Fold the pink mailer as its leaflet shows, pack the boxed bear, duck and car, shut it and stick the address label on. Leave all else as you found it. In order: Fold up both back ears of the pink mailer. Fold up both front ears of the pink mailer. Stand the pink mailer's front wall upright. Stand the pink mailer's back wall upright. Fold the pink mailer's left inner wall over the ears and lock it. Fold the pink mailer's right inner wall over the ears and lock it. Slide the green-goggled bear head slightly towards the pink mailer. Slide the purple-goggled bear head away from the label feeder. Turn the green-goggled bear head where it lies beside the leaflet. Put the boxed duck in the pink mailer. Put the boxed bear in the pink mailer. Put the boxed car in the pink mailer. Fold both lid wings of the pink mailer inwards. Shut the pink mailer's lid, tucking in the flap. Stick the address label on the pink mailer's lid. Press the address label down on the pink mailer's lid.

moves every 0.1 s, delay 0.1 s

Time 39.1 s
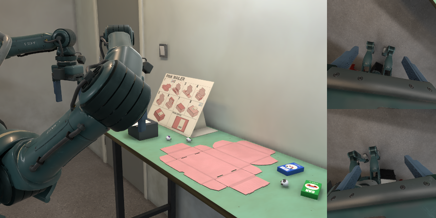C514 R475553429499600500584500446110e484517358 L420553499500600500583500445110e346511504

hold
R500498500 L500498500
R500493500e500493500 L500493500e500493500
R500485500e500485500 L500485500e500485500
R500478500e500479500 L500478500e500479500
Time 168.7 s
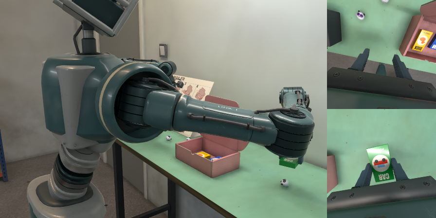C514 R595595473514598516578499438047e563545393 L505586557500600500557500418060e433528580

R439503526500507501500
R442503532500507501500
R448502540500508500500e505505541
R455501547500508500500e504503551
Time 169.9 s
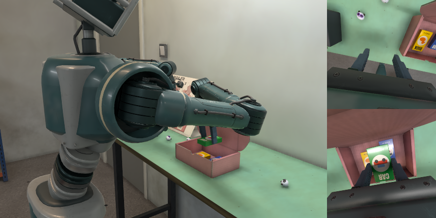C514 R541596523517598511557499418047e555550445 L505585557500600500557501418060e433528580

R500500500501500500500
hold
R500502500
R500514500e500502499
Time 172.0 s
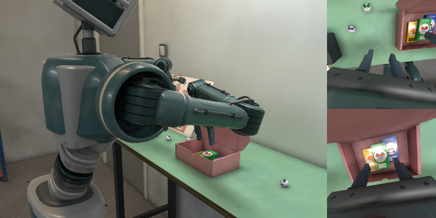C514 R540593519517598513563500422058e558548442 L508581556515599494521490403041e427529580

R512472477499473501500 L506490497498522490500
R514474473499469501500 L506491498497523490500
R515474471499469501500 L507492499497523490500
R516473470499469500500 L507492500498523490500
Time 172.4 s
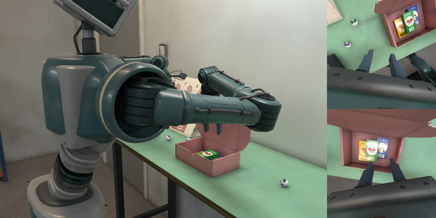C514 R546582509509598518589500454040e563543428 L510577555526595483487486402041e423530581

R517473470499469500500 L508493500498522490500
R518474472499468501500 L509493501498523490500
R519477477499468501500 L512493504498523490500
R522481485499469500500 L518494508498523490500
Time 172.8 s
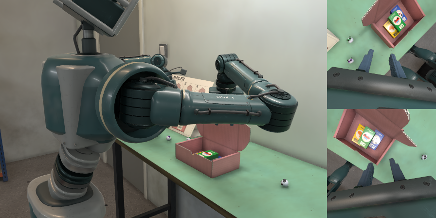C514 R554571497500598519600501498040e566538415 L514574556532590471454488412041e423533581

R527484494499469500500 L524495513497522490500e519503499
R535489506499468500500 L529497518497522490500e526502498
R538495517499469501500e499491526 L531499520498522490500
R534500520499474500500 L527500517499519491500
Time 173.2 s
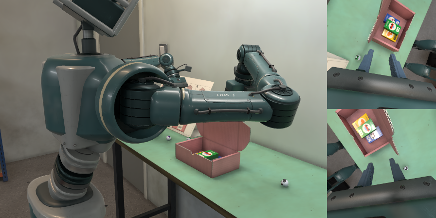C514 R568566499491598516591502542040e566535419 L525573563532584457427494432041e433535580

R527500517500480500500 L520500513499514493500
R514500509500489499500 L510499507500507496500
R505500504 L503500503
hold
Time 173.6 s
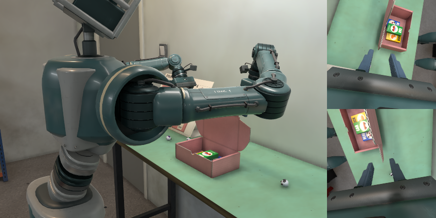C514 R575566504488598513581502558040e565533426 L531573567532582452418498442041e440536579

L500500500500500500500
R500500500500500500500
R500503500500500500494 L501502499500500500494
R499515501 L505512494
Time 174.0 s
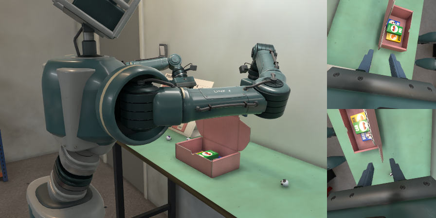C514 R575566504489598514581501558036e565533426 L531573567532582452418498442041e440536578

R497528502500501499494 L510523488501501499500
R496535503 L513530484501502499494
R496533504501502499494 L512528485
R498521503 L508517490500501500494
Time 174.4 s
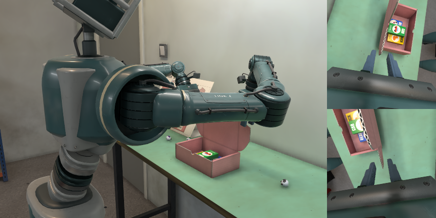C514 R573579506490598514582500557024e565540425 L536583561532582452417499444029e443541577

R499508501500500500500 L503506497500500500500
hold
R500500500500500500494 L499500500500500500494
hold
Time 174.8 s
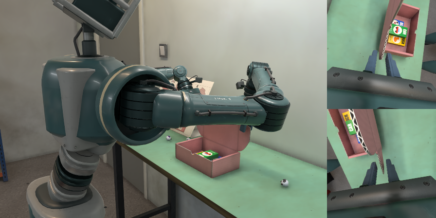C514 R573581506490598514583500556018e564541425 L536585560532582452417499444017e444542577

R500500499500500500494 L500500500500500500494
hold
R500500500500500500496 L500500500500500500497
hold
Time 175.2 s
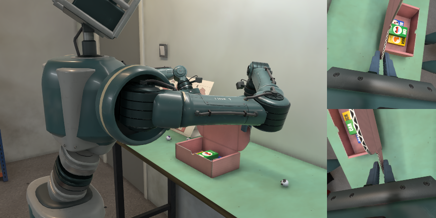C514 R573581506490598514583500556006e564541425 L536585560532582452417499444005e444542577

R500500500500500500497 L500500500500500500497
hold
hold
hold
R500500500500501500500 L500500500500498500500
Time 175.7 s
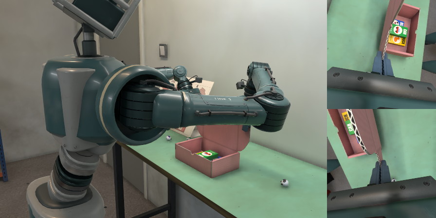C514 R573581506490598514583500556002e564541425 L536585560532582452417500444002e444542577

R498501499500508500500 L498501498500492500504
R496501498500515500500 L495501497500485500500
R495501498500519500500 L494502495500482500500e479496506
R495501499500519500500 L495502495500481500500e481495505
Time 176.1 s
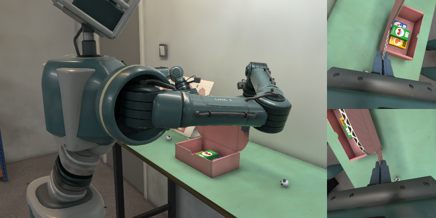C514 R572581505493598516591500541002e565542423 L535585559540582459428500430002e438541579

R495501499500520500500 L496502495500480501500e483495504
R495501499500520500500 L496502495499480501500e486496503
R495501500500519500500 L496502495500481501500e489495502
R495501500500519500500 L497502494500481501500e489494502
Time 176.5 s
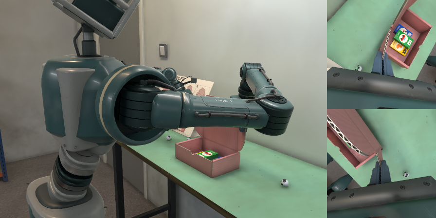C514 R570581504498598518599500514002e565542421 L533585557550582472451500413002e431539580

R495501500500520501500 L497502494500481501500
R495501500499520501500e500499500 L498502494500481501500
R495501501499519500500e500498501 L498502494499481501500
R494501501500519500500e500499503 L498502494500480501500
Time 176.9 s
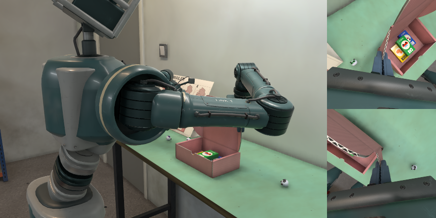C514 R567581504503598518599500486002e565542421 L532585554556582487477500403002e429537580

R495501502500520500500e500498503 L499502494500480501500
R495501502499520501500e499500506 L500502494500480501500
R495501503499520501500e499501506 L500502494499481501500
R495501503499520500500e499501506 L501502494499481501500
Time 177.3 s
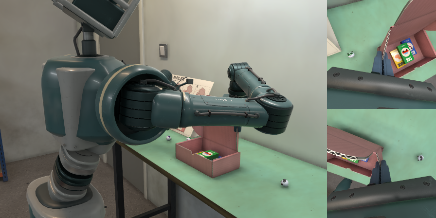C514 R565581505507598516591500458002e565542422 L532585551558582503505500400002e431536580

R496501503499519500500e499500507 L501502494500481501500
R496501503500519501500e499499507 L502502494500480502500
R496501503500519501500 L502503494500480502500
R496501504499520500500 L502503495500480501500
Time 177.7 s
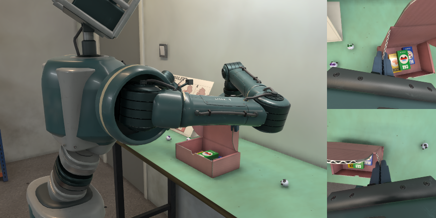C514 R563581506511598514576500435002e564542425 L533585548555582519533500406002e439537579

R497501504499520500500 L502503495499481501500
R497501504500519501500 L503503495499480501500
R498501504500519501500 L503503495500480502500
R497502503500518500500 L503503496500481501500
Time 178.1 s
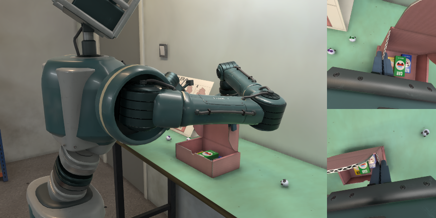C514 R561581508515598510555500417002e563542429 L534585546548582533557500418002e450538575

R494504499504512494500 L498506496504488495500
R490506494507504488500 L492509496508496489500e499508500
R488508491509500485500 L489511496510500486500e494509502
R488509491509499484500 L489512497510501486500
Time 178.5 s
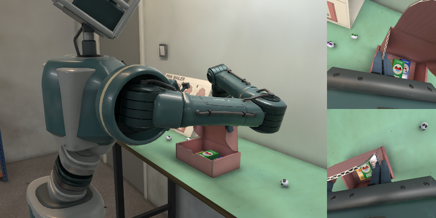C514 R558583506530594518547502412002e564544426 L532587543556570545564498423002e451540575

R490510492509499484500 L490513497510501486500
R491511493509499483500e500507490 L491513497511500486500
R491512493509499483500e500508491 L491514497511500486500
R491513492509499483500e499509494 L492514497511500486500
